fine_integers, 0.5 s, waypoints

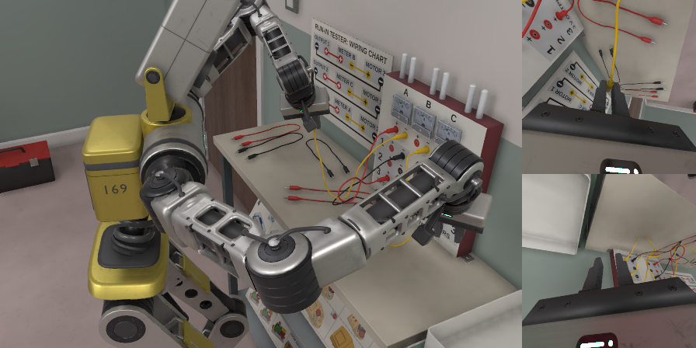R 522 -300 234, 29 37 -88, -79 61 0, 23. L 388 184 222, 36 49 -80, -92 31 -22, 10. Base. Camera 111 -972 798, 10 85 -52, 99 -13 -1
52238,-29956,23364,-11848,24111,2902,2345,38847,18353,22216,-15388,19838,2301,1045,0,0,0

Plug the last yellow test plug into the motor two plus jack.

52228,-29991,23393,-11844,24109,2910,2345,45113,4076,22482,-10655,21368,-3173,40,-2,-4,-1
